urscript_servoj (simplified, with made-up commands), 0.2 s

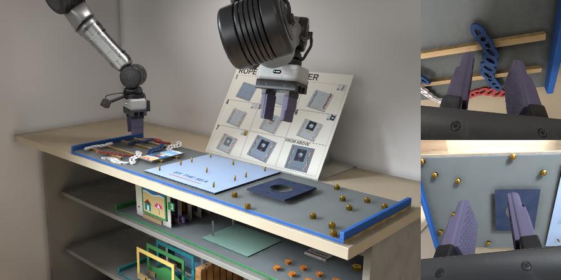R joints -39 33 -10 140 24 -107 22, 106 -282 217, -26 -5 -97, -17 99 0, 36. L joints 16 66 -78 99 41 -43 32, 238 415 63, 0 0 -100, 34 94 0, 36. Torso joints 685. Base. Camera -747 -977 415, 67 71 -22, 72 -69 0
right: servoj([-0.6756, 0.5799, -0.1818, 2.4391, 0.4106, -1.8681, 0.3908])
right: rq_move(157)
left: servoj([0.2777, 1.1472, -1.3632, 1.7239, 0.7207, -0.7494, 0.5624])
left: rq_move(156)
set_torso([0.685])
set_base([0.000, 0.000, 0.0000])

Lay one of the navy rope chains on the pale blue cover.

left: servoj([0.2916, 1.0805, -1.3633, 1.6290, 0.7382, -0.7336, 0.5258])
set_base([0.000, 0.000, 0.0002])
